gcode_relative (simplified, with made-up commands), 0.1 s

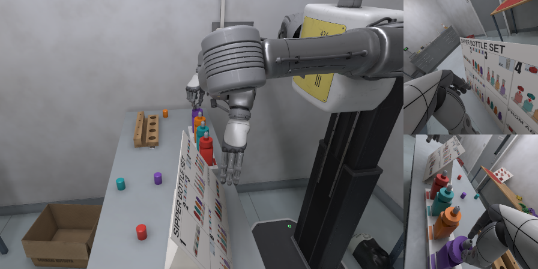R 438 -398 177, 0 2 -100, 71 71 1, 13, tips 15 29 134, 16 71 135, 7 47 73, -11 44 66. L 414 139 209, 0 0 -100, -35 -94 0, 104, tips 9 10 133, 25 -112 135, 6 -113 135, -11 -113 131. Base. Camera 594 745 696, -13 -85 -51, -99 15 1

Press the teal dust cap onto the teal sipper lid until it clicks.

T1 G91 G1 X0.2 Y0.1 Z4.9 A0.0 B0.0 C0.0 S12.2
T1 M100 (index) 0.4 -1.2 0.2
T1 M100 (middle) -0.5 -0.3 1.2
T1 M100 (ring) 0.0 -0.5 1.1
